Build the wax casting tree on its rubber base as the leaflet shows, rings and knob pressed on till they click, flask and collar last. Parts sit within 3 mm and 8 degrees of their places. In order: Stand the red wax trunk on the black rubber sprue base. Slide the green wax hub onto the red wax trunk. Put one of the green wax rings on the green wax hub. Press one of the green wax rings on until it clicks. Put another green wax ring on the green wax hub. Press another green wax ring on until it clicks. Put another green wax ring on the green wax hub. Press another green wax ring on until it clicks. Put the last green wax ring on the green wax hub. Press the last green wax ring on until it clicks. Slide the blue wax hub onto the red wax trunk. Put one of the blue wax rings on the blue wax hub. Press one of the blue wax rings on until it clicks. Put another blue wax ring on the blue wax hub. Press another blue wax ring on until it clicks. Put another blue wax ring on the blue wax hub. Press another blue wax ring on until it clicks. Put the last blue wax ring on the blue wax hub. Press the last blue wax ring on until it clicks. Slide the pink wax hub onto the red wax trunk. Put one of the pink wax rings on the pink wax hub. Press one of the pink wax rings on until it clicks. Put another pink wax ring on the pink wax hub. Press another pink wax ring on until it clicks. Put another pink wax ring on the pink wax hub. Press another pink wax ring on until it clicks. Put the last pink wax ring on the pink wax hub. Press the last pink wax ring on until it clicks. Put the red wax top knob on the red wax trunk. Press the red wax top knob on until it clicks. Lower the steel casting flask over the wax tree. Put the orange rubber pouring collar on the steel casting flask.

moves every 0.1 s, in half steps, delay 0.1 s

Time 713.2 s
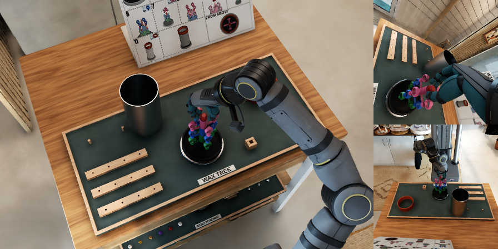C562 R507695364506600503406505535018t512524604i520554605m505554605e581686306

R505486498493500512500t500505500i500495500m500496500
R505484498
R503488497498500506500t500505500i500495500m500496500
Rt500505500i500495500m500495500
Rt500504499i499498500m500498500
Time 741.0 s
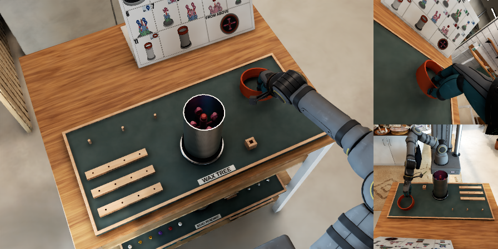C562 R551724399500600500492500600002t513532604i520547606m506547606e591663300

R459396450507486503500t501511496i498493497m499493496
R455392444507486503500i498492497m499492496
R454392442509484504500e492482482
R450394440509484504500e492486486
R447398437509484504500e492488488
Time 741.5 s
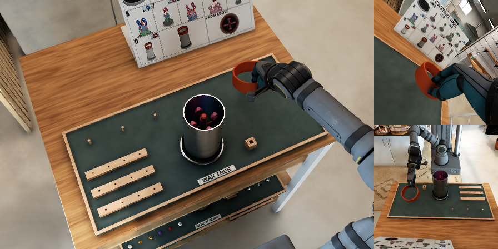C562 R542702390498600505483495598002t513532604i520547606m506547606e591655290

R443404431507484503500e489484489
R437412424507484503500e487484491
R433424418507484503500e487484491
R429438411507484503500e487486491
R425450407507484503500e487486491
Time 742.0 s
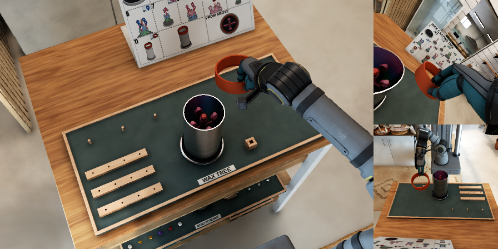C562 R530682377496599511472488595002t513532604i520547606m506547606e592652282

R423464404509484504500e488488493
R426478407507486503500e486488497
R440492423505490504500
R456502442503492503500
R475506465
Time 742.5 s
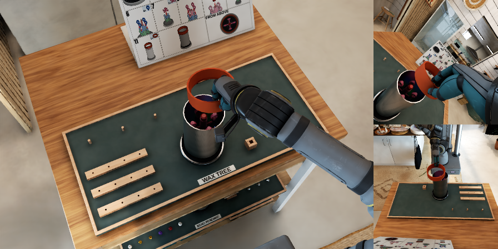C562 R514674358493598517463482591002t513532604i520547606m506547606e592650277

hold
hold
hold
R503502497
hold
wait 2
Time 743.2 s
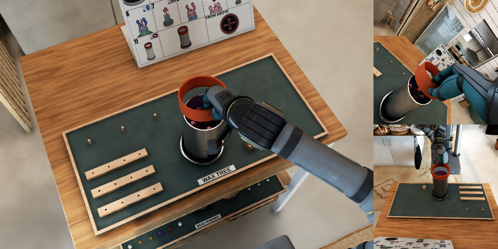C562 R511675355492598517461481590002t513532604i520547606m506547606e592650276

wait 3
R502518494
R504532495t502511497
R504538495
R503532493
R504524489
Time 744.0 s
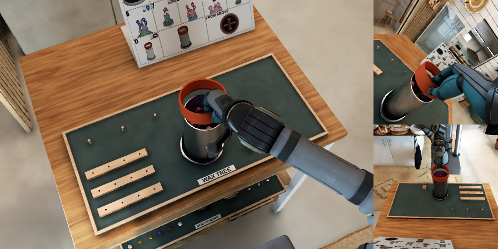C562 R511680355492598518461481590002t513532604i520547606m506547606e593650275

R506518485e492496514
R509514482
R507510481502500501500
R507512481506500502500
R506514485510500506500
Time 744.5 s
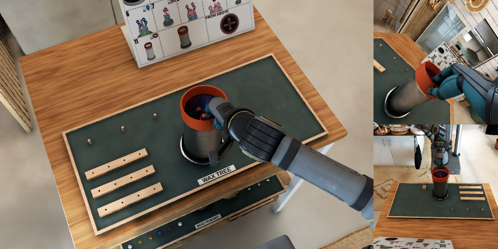C562 R512683352492598518461480590002t513532604i520547606m506547606e594652273

R507520488514500508500
R504520489516500508500
R504520491517500506500
R504518491515500506500
hold
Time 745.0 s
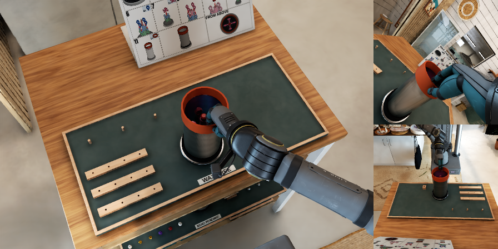C562 R512686351488595529463469587002t513532604i520547606m506547606e597653268

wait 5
Rt502510496m499491495
hold
hold
Rt501505499i499496499m500496498
Rt500500501i500501500m500500501
Rt500499500m500501500
R501500496t500499500i500502500m500502500
Rt500498500i500502500m500502499
Rt500497500i500503500m500503500
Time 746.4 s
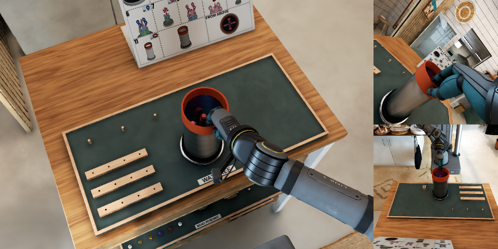C562 R512687351487594531463466586005t513531604i520549606m506549606e597654266

Rt500490500i500508500m500508500
Rt500492500m500507500
Rt500495500i500505499
hold
hold
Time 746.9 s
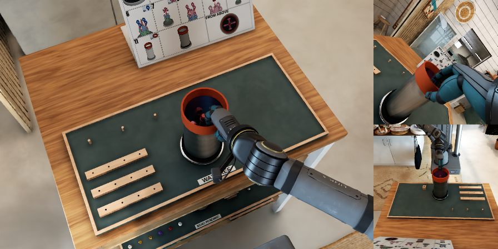C562 R512687351487594531463466586022t513522605i520556606m506557606e597654266

Rm500500499
hold
R502498494
R502484494
R502464494e490490526
R501442496
R503424497t500497500i500503500m500503500
